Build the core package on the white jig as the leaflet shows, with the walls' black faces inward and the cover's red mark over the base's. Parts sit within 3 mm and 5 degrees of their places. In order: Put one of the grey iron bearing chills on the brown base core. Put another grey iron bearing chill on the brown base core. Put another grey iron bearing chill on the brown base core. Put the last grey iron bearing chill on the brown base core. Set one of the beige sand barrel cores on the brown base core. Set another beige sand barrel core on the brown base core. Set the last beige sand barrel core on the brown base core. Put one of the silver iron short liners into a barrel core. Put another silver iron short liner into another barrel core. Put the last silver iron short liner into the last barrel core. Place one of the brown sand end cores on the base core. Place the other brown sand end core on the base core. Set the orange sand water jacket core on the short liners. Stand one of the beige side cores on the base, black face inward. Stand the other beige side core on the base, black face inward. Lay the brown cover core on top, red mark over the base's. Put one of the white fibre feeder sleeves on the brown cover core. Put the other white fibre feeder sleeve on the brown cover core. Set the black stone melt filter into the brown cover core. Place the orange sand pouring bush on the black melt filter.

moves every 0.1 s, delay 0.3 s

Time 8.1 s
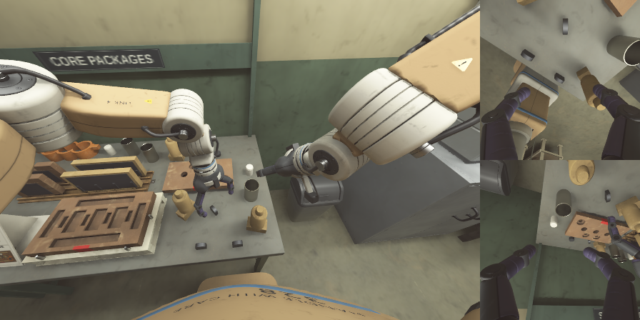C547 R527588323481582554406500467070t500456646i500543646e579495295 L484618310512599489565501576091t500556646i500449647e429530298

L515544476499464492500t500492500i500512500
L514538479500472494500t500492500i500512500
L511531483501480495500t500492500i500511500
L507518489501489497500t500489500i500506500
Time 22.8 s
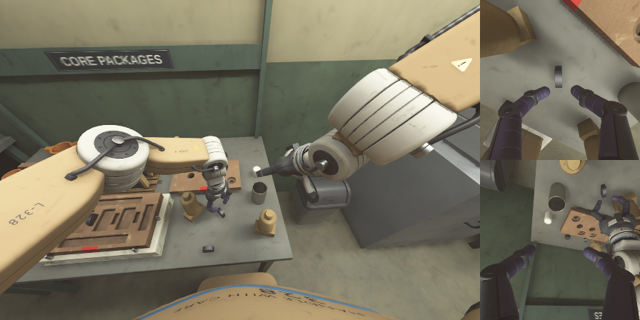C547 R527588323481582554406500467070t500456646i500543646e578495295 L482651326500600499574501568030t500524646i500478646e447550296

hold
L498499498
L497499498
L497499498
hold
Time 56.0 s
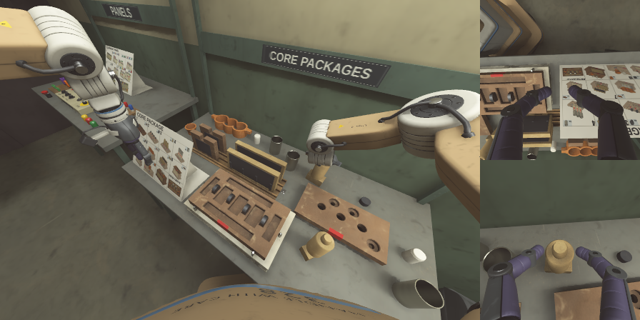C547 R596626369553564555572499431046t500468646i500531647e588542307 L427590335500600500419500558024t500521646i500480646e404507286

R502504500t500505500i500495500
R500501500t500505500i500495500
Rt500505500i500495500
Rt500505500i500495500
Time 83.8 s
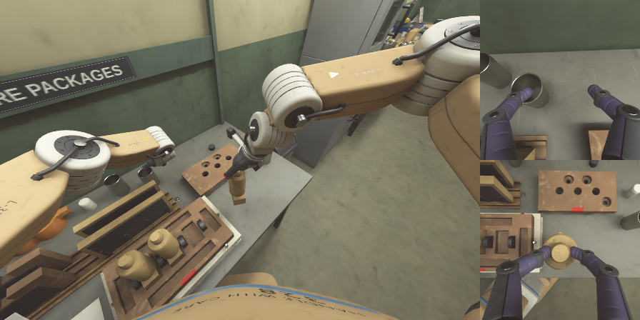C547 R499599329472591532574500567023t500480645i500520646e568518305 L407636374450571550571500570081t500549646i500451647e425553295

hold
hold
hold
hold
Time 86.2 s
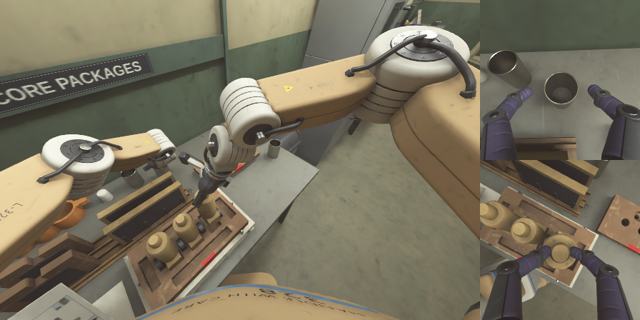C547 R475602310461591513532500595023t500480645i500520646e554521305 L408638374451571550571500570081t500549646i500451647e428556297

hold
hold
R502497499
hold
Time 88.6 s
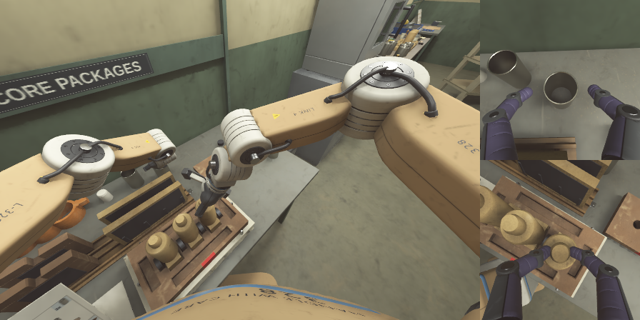C547 R474613310460591513529499596023t500480645i500520646e552529306 L408638374451571550571500570081t500549646i500451647e428556297

Rt500501500i500497500 L499516507501501500500e523534489
R502500499t500498500i500502500 L501515508501502500500e525537487
Rt500496500i500504500 L496516501500502501500e512527489
Rt500494500i500508500 L493516497t500493500i500505500e495518492
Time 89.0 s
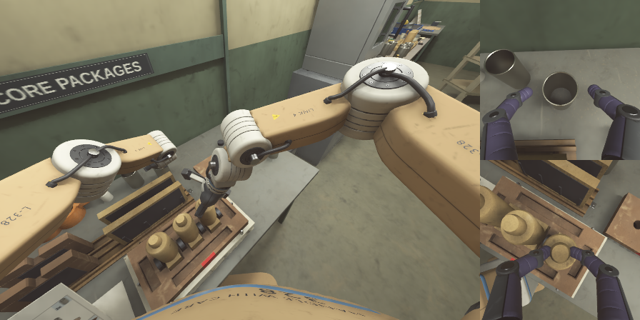C547 R474613310460591513529499596024t500480645i500520646e552529306 L408641376451571550571500570081t500549646i500451647e430558296

Rt500493500i500508500 L495510500501500501500e488514493
Rt500492500i500508500 L491505498501498501500i500505500e491513494
Rt500497500i500507500 L493503496t500496500i500499500e496510495
R502496499 Lt500496500i500498500
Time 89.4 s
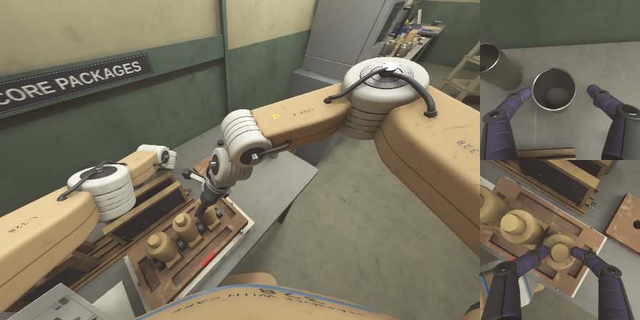C547 R474613310460591513529499596032t500475645i500524646e552529306 L407648378452571551573500569077t500546646i500453647e434569292

R503484499t500502501i500505501 Lt500496500
R510473500501504500500i500499501 L501497497500500500500t500495500
R529473504502514502500i500497500 Lt500495500
R547479508502524504500 Lt500499500i500502500
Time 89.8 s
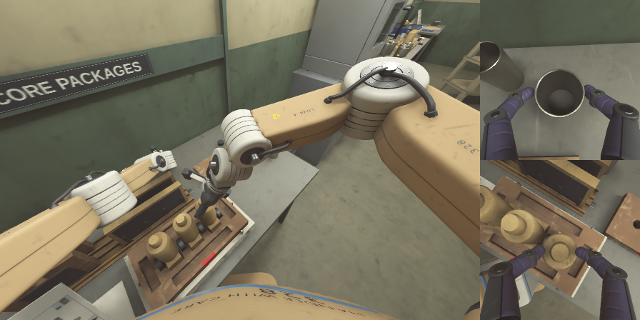C547 R474613310460591513529499596043t500470645i500530646e552529306 L404650378451571551572500570070t500541646i500454647e432573290

R556482510502529505500i500498500 Lt500491499i500516499
R558482511503530504500 Lt500481496i500532495
R558481511503530504500 Lt500470491i500544487
R557481511504530504500e525477492 L502495497t500471490i500543486
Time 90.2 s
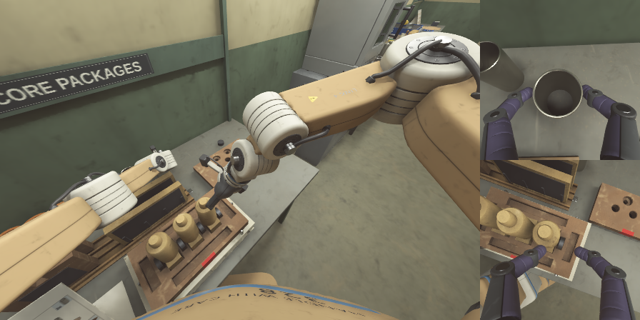C547 R488602313461589525551498586041t500472646i500529646e562522307 L405650379451571551572500570067t500537646i500454647e432573290

R556482512505530503500e517467487 L504490498501501500500t500467488i500546484
R551484510504527502500e510465484 L502482498e487487507
R543485508503521501500e511468483 L497471495500500500500t500468489e478477510
R533489506502514500500e511479487 L497458494i500547484
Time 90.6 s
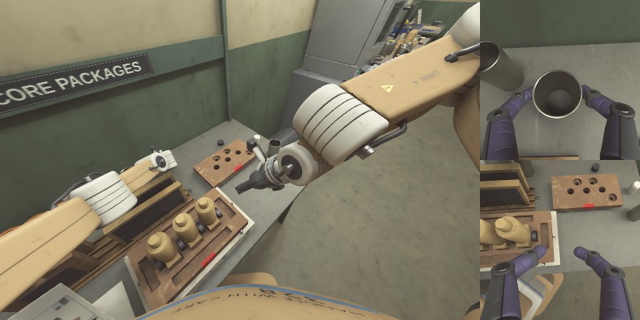C547 R511595318469584545582500557040t500472646i500528647e575514305 L405650379451571551572500570058t500534645i500459646e432573290

R518494503501507499500 L498448494499499500500
R506497500 L499445497
L500453499
L500467499
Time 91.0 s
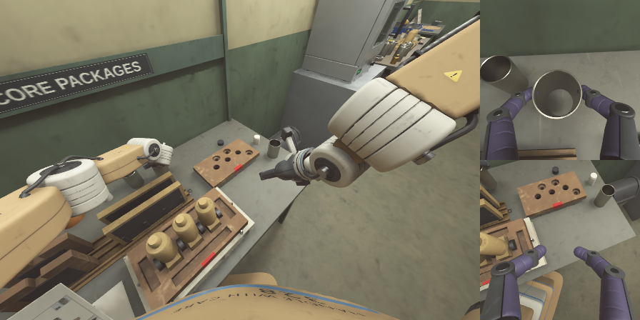C547 R527590321480582554594500535040t500472646i500528647e580501298 L405641378451570552572500569058t500534645i500459646e420566292

L500482498
hold
hold
hold
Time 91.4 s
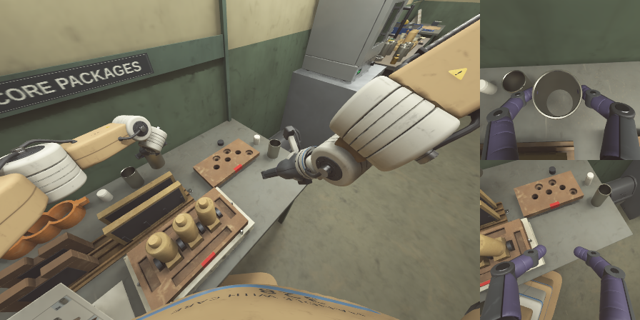C547 R528589322482582555594499533040t500472646i500528647e581500298 L404623378451571551572500569058t500534645i500459646e412557294

hold
hold
R500499497
hold
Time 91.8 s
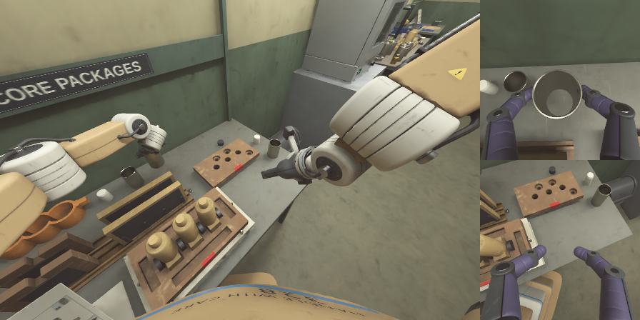C547 R528589322482582555595499533040t500472646i500528647e580500298 L404622378451571551572500570058t500534645i500459646e412556294

hold
hold
B499501498
B492506489
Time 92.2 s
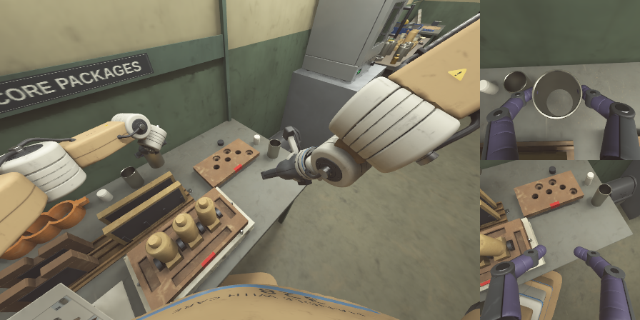C547 R528589322482582555595499533040t500472646i500528647e580500298 L404622378451571551572500570058t500534645i500459646e412556294

B482515473
B472525457
R497497494 B465532445
B461536437
B459538435
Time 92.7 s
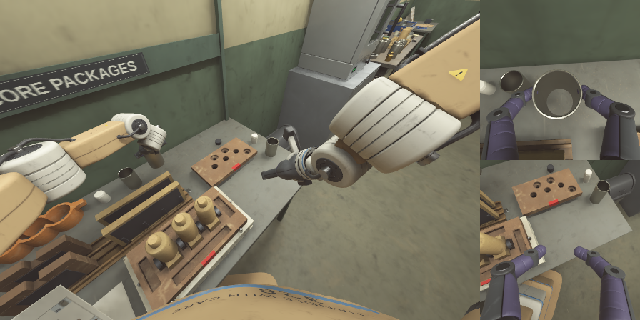C547 R528590321482582554595500533040t500472646i500528647e579500293 L404623377451571550572500570058t500534645i500459646e411556292

B460536438
B465531445
B474523460
B484514476
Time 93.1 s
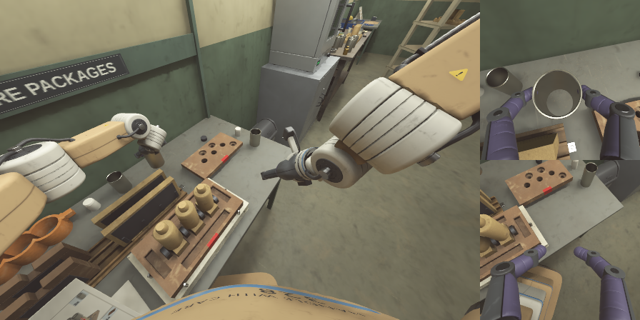C547 R528589322482582555594499533040t500472646i500528647e580500298 L404622378451571551572500570058t500534645i500459646e412556294

hold
hold
hold
hold
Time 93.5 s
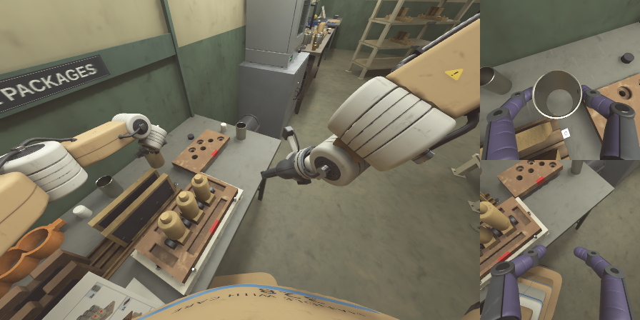C547 R528589323482582555594499533040t500472646i500528647e581501299 L405622379451571551572500570058t500534645i500459646e414556296

hold
hold
hold
hold
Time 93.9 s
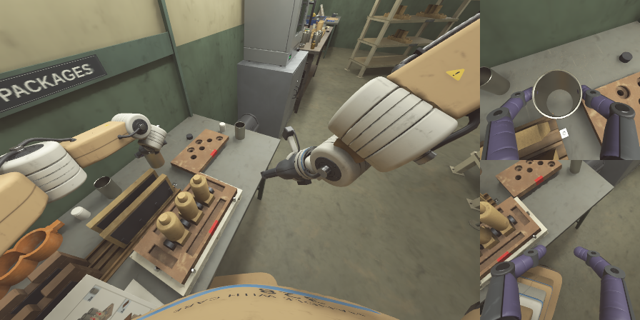C547 R528590322482582555595499533040t500472646i500528647e580500297 L404622378451571551572500570058t500534645i500459646e412556294

R501499499
hold
L501496497
L503490495500502500500
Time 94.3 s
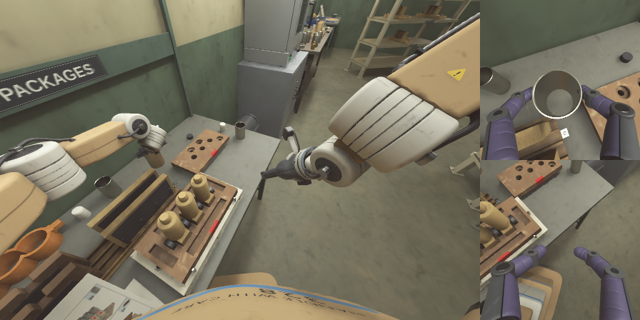C547 R528589322482582555594499533040t500472646i500528647e580500298 L404622378451571551572500570058t500534645i500459646e412556294

L507482493500504500500
L515472487500507500500
L523467481500510500500
L527467477500511500500
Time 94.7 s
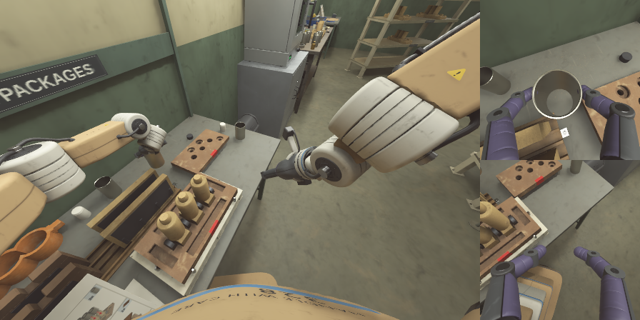C547 R528589322482582555594499533040t500472646i500528647e580500298 L405621377451571551572500569058t500534645i500459646e411556294

L528472477500510500500e495491500
L531475477500510500500e501470505
L536475473499511500500e505448508
L539473467498512500500e510437506
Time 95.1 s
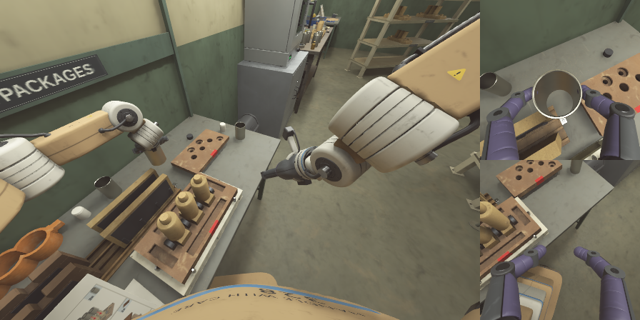C547 R528589322482582555594499533040t500472646i500528647e580500298 L413610371459570558581500559058t500534645i500459646e404553292

L541474464498513500500e515442503
L540475464498512501500e518451500
L540475465498512501500e521455498
L541474466499513500500e525456495
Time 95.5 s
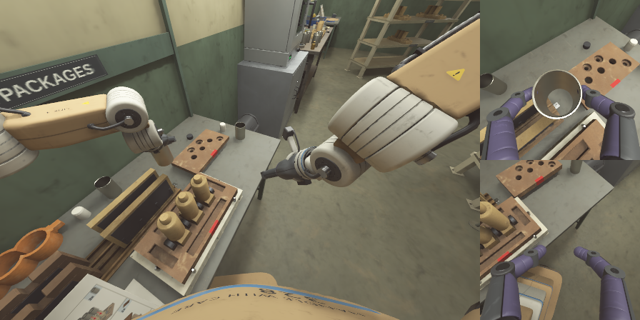C547 R528589322482582555594499533040t500472646i500528647e580500298 L428600361469570565590499544058t500534645i500459646e405535294

L542475466499513500500e528454491
L541478466499513501500e532455488
L538485468499512501500e534462487
L534493471499510500500e533471488
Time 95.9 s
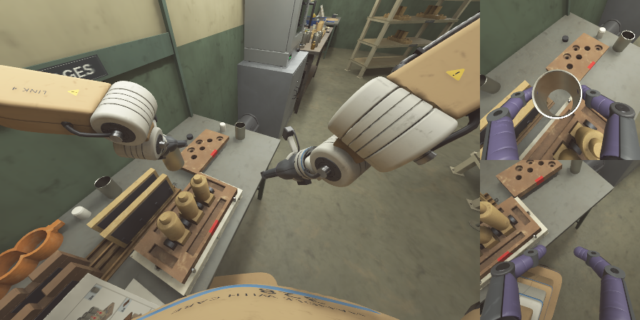C547 R528589322482582555594499533040t500472646i500528647e580500298 L444590347482570569596499527058t500534645i500459646e413516293

L525500478499507500500e528481490
L515503486499504500500e520489493
L507502492499502500500e510495496
hold
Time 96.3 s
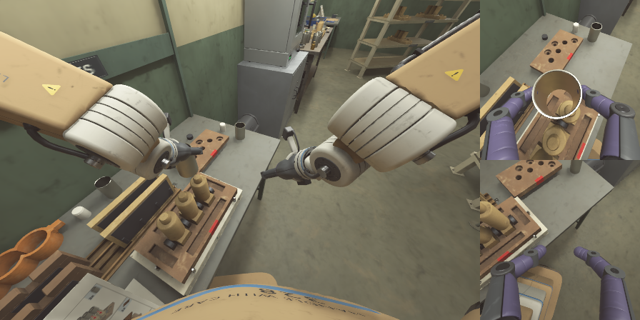C547 R528590322482582555594499533040t500472646i500528647e579500298 L460585335493570571600500510058t500534645i500459646e427500288

hold
hold
hold
hold
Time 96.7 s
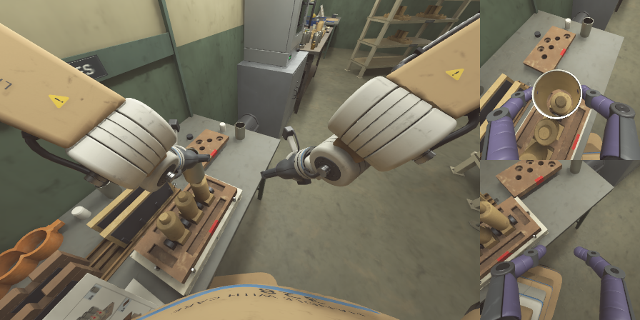C547 R528589322482582555594499533040t500472646i500528647e580500298 L465586331496571571600500506058t500534645i500459646e433496286

L499499499
hold
hold
hold
L501504500
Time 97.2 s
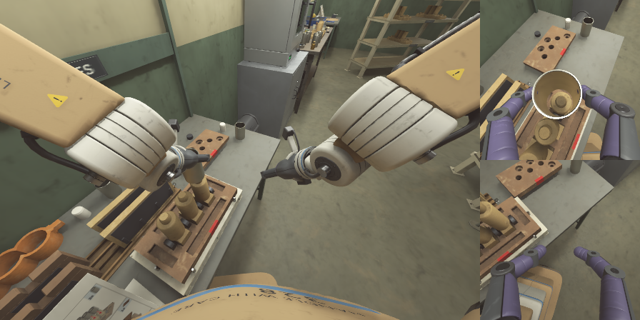C547 R528589322482582555594499533040t500472646i500528647e580500298 L464586331496571571600500506058t500534645i500459646e433497286

L502510501499500500500
L502516502
L502518502498500500500
L501517500
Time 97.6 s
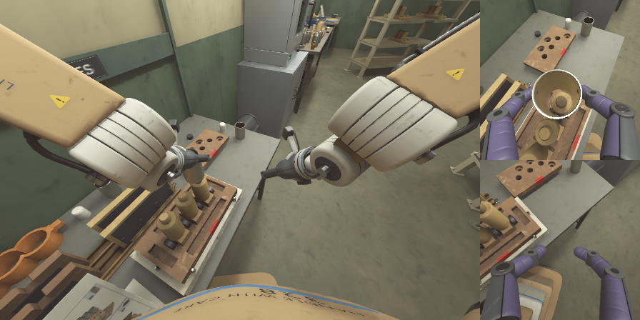C547 R528589322482582555594499533040t500472646i500528647e580500298 L464586332496571571600500506058t500534645i500459646e433497287

L500513499
L500513498
L500516498
L500521498
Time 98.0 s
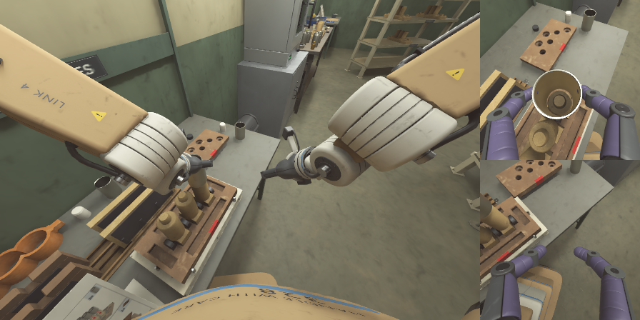C547 R528589322482582555595499533040t500472646i500528647e580500298 L465595333496573569600500506058t500534645i500459646e435504290

L500525498
L500528498
L499529498
L500527498
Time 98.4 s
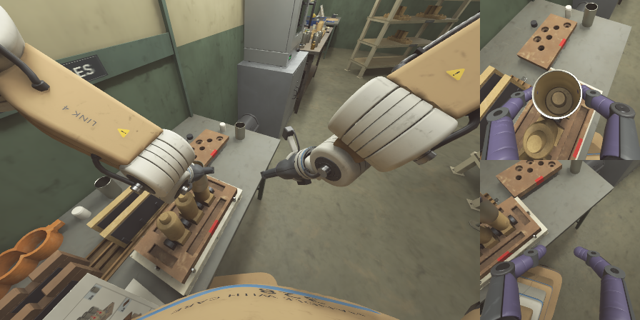C547 R528589322482582555594499533040t500472646i500528647e580500298 L465603333496573569600500506058t500534645i500459646e437510293

L500521498500500500500e495527507
L499514498
L499508498
hold
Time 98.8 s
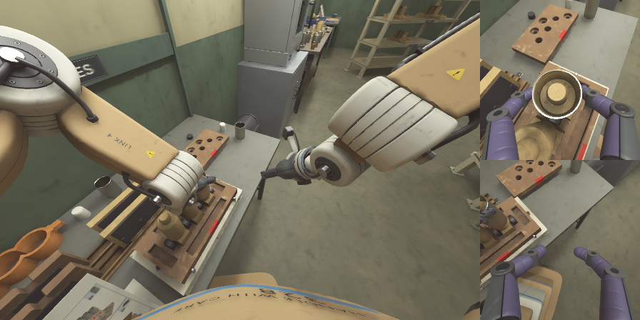C547 R528589322482582555595499533040t500472646i500528647e580500298 L465615333496573569600500506058t500534645i500459646e439521296

hold
hold
L500501498t500476493i500537490
Lt500492499i500513499
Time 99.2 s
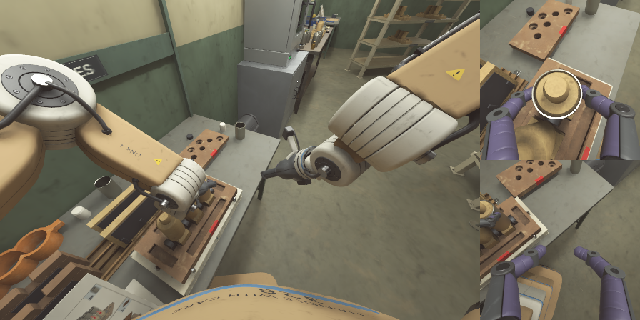C547 R528589322482582555594499533040t500472646i500528647e580500298 L465620333496573569600501506058t500534645i500459646e438526298

Lt500501500i500499500
Lt500503500i500497500
Lt500505500i500496500
Lt500512500i500494500
Lt500510500
L500496498t500506500i500499500
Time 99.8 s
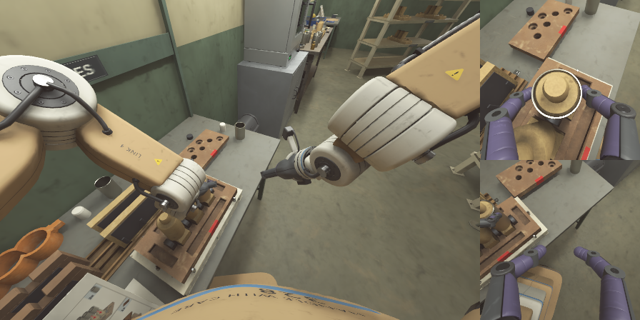C547 R528589322482582555594499533040t500472646i500528647e580500298 L465620333496573569600501506063t500536646i500456646e438527298

L500483498i500502500
L499469498i500503500
L495457498498494500500
L490455498495486500500t500503500i500498500e496460488
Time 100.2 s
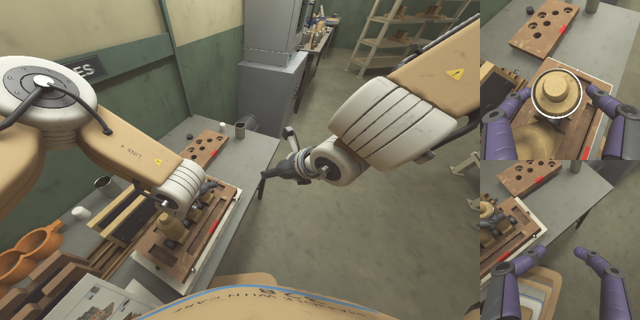C547 R528589322482582555595499533040t500472646i500528647e580500298 L465620333496573569600501506078t500546646i500452647e438527298

L476467499491477499500i500497500e493465488
L463485500489470497500e489476491
L455499501488467495500e483490496
L454507501489467494500
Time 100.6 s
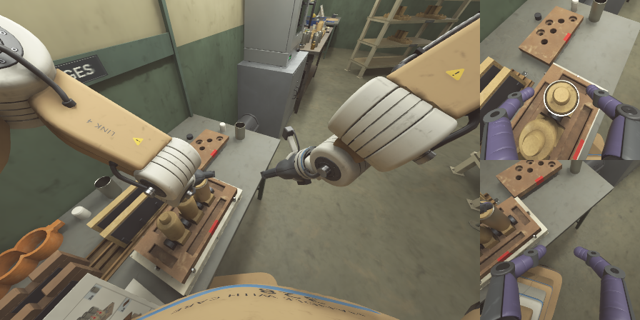C547 R528589322482582555594499533040t500472646i500528647e580500298 L464607333492574567599500511076t500546646i500454647e436513294

L453510500489466493500
L453511500490466492500
L453512500492466491500
L452512500494466490500
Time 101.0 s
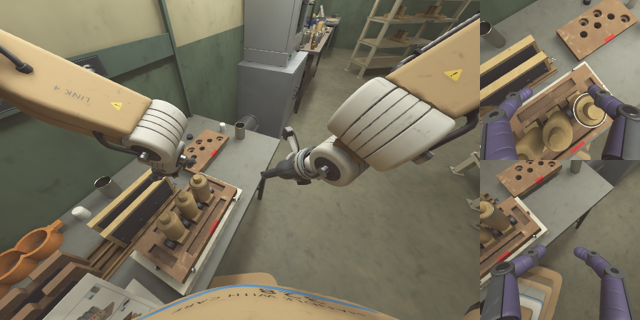C547 R528590322482582555594499533040t500472646i500528647e580500298 L446604333471585544583500556081t500549646i500451647e429508292

L453511499495467489500
L453512499496467488500
L452512499498467487500
L453512499499467488500
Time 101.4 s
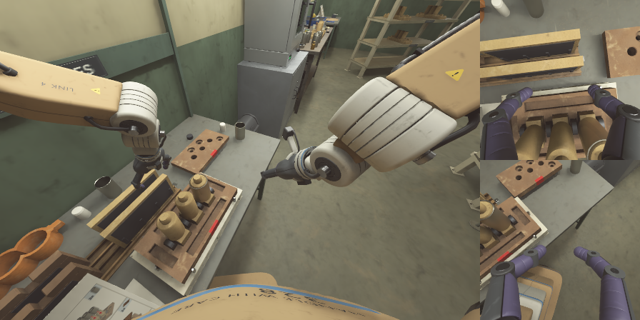C547 R528590322482582555594499533040t500472646i500528647e580500298 L426609333468593517546500589081t500549646i500451647e415514293

L453511499501467488500
L452512499502467488500
L453512498504468488500
L454512498506467489500
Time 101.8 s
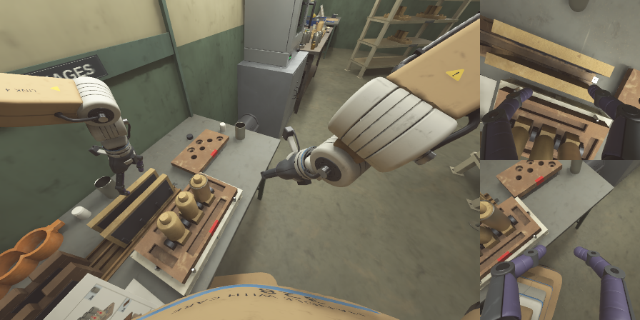C547 R528589322482582555594499533040t500472646i500528647e580500298 L407615332482598500500500600081t500549646i500451647e399521289

L453511497507466490500
L453511497508466490500
L453512497510466491500
L455512496511467493500
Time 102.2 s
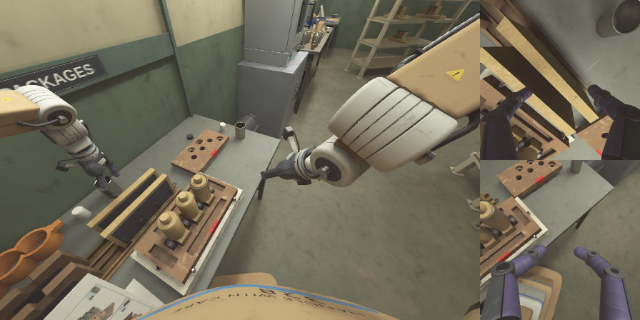C547 R528589322482582555594499533040t500472646i500528647e580500298 L390620332498600499459501591081t500549646i500451647e386529282

L455512496512467494500
L455512497512467495500
L455512497513466497500
L456511497513467498500
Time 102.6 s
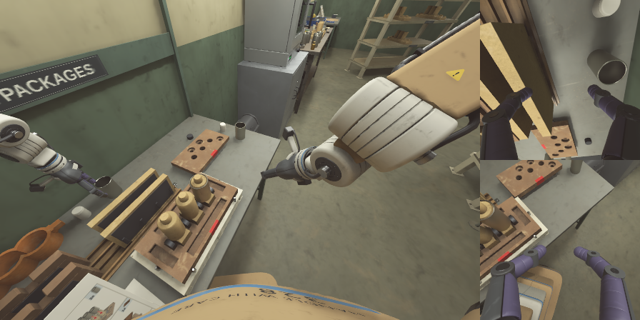C547 R528589322482582555594499533040t500472646i500528647e580500298 L368627332510598515417500556081t500549646i500451647e375536272

L461510497511474499500
L469508498508482500500
L483504499505490501500
hold
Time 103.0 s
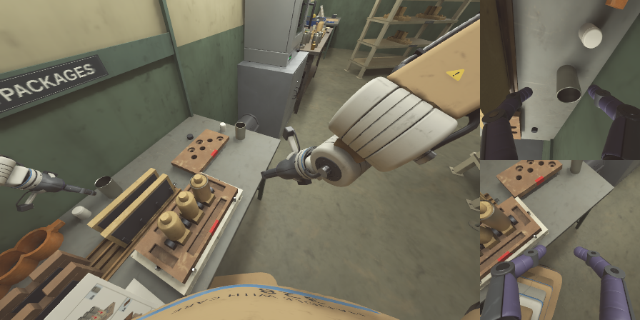C547 R528589322482582555594499533040t500472646i500528647e581500298 L348632332504594535401500511081t500549646i500451647e367543260

hold
hold
hold
hold
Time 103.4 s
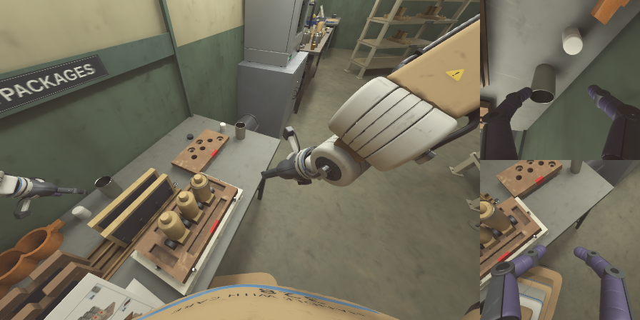C547 R528590322482582555594499533040t500472646i500528647e581500298 L339635332497591542400500493081t500549646i500451647e366547258

L503498500
L504497500
hold
hold
hold
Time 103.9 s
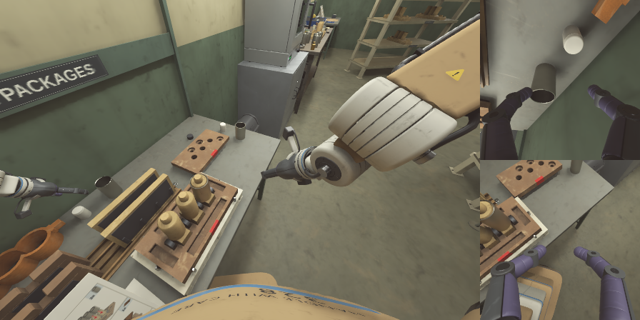C547 R528589322482582555594499533040t500472646i500528647e581500298 L340635332497591542400500494081t500549646i500451647e366547258

B501499500
B508495500
B518490499
B527484499
B531482499
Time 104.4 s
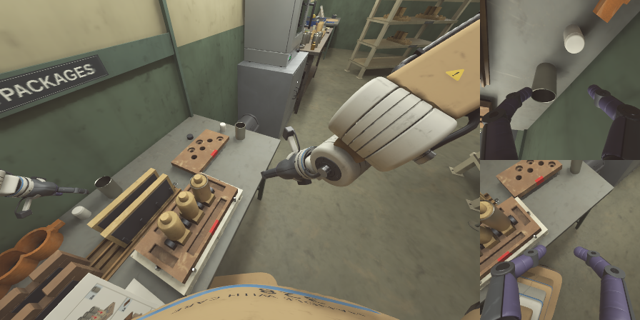C547 R528589322482582555594499533040t500472646i500528647e581500298 L340635332497591542400500494081t500549646i500451647e366547258

L502498500 B531482499
B525485499
B515491499
hold
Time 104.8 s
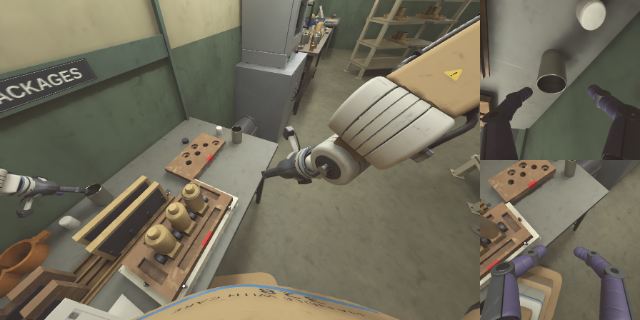C547 R529590323482582554595499533040t500472646i500528647e581501296 L340635333497591542400500494081t500549646i500451647e365547256

hold
hold
hold
hold
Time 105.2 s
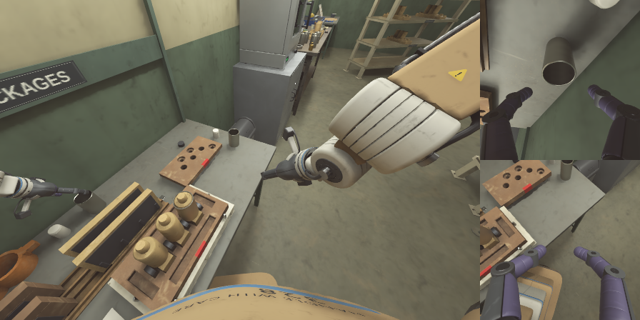C547 R528589321482582555594499533040t500472646i500528647e580500297 L339635332497591542400500494081t500549646i500451647e366546256

hold
hold
hold
R501485499 L502510501
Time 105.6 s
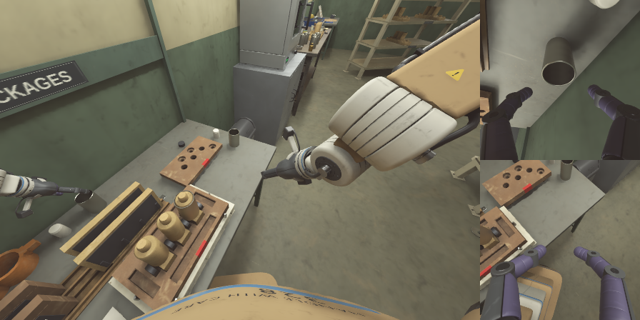C547 R528590322482582555595499533040t500472646i500528647e581501298 L340635333497591542400500494081t500549646i500451647e366547257

R502471499 L502522503
R502458499 L502526504
R501453499 L501523503t500494500i500505500
R501455499 L501518503
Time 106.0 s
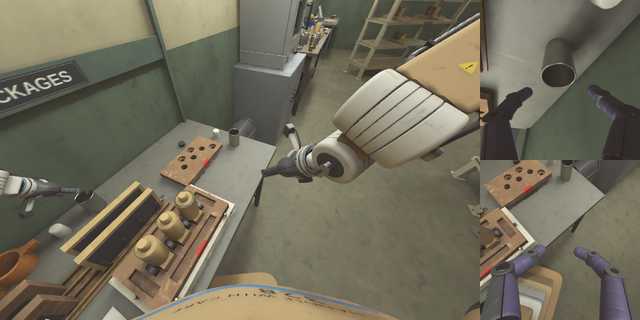C547 R528586322482582555594499533040t500472646i500528647e582499297 L340638333497591542400500494081t500549646i500451647e367548259

R501463499 L501513502i500505500
R501479499 L501506501t500498500i500505500
L501502499t500496500i500505500
R501498499 Lt500496500i500505500
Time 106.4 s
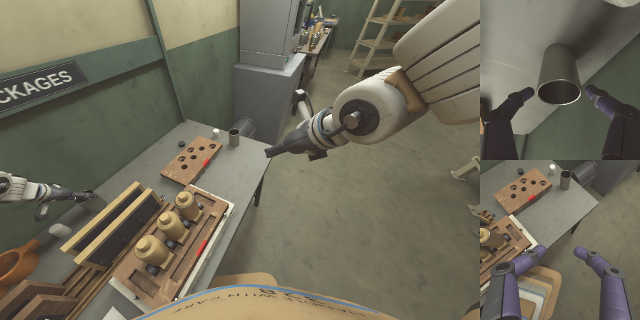C547 R528568322482582555594499533040t500472646i500528647e589490288 L340648335498591542400500494073t500544646i500455646e372556265

Lt500495500i500505500
Lt500495500i500500501
Lt500495500i500499500
Lt500495500i500509499
